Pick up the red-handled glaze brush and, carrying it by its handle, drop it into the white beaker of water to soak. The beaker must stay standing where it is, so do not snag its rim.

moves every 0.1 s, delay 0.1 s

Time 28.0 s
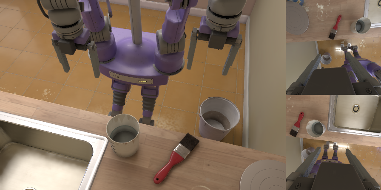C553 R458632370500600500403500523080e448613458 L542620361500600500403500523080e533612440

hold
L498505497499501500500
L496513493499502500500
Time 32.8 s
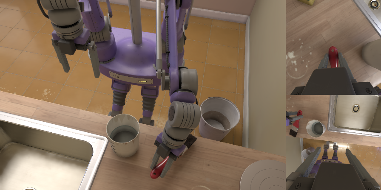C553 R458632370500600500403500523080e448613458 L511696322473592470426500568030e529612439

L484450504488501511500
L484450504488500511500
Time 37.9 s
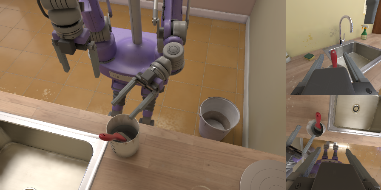C553 R458632370500600500403500523080e448613458 L486653353434518427426500567068e532609497

L506494507
hold
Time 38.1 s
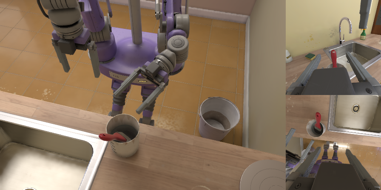C553 R458632370500600500403500523080e448613458 L489650356434518427426500567080e530610502

hold
hold
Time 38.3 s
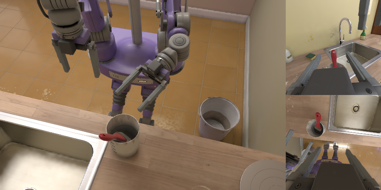C553 R458632370500600500403500523080e448613458 L489649357434518427426500567080e530611503

hold
hold
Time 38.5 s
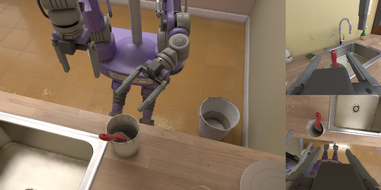C553 R458632370500600500403500523080e448613458 L489649357434518427426500567080e530611502

hold
hold
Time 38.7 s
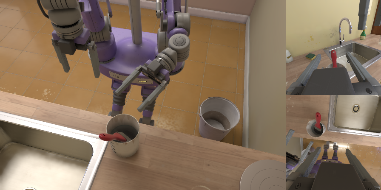C553 R458632370500600500403500523080e448613458 L489649357434518427426500567080e530611502

hold
hold
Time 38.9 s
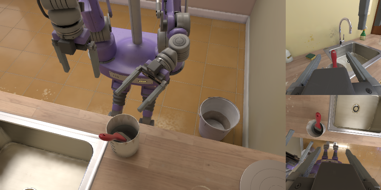C553 R458632370500600500403500523080e448613458 L489649357434518427426500567080e530611502

hold
hold
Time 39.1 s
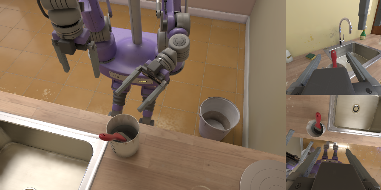C553 R458632370500600500403500523080e448613458 L489649357434518427426500567080e530611502

hold
hold
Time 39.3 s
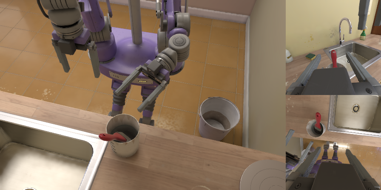C553 R458632370500600500403500523080e448613458 L489649357434518427426500567080e530611502

hold
hold
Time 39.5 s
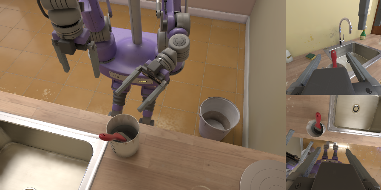C553 R458632370500600500403500523080e448613458 L489649357434518427426500567080e530611502

done
